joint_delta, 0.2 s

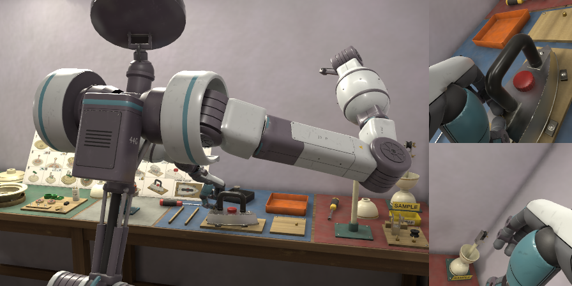R joints 68 62 -18 105 34 -84 40, 763 -561 484, 34 -17 -93, 83 -41 37, 46, tips 22 25 153, 34 91 155, 9 91 154. L joints 100 36 -109 115 34 -55 74, 624 -9 63, 0 0 -100, -89 45 0, 0, tips 24 -45 134, 27 -68 136, 9 -56 78. Torso joints 506. Base. Camera -988 -625 677, 92 35 -20, 35 -93 0

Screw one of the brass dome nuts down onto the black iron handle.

R501499499500499500500499t500500500i500500499m500500500 L492499507500492478524500t500501500i500501500m500500500 B500500500
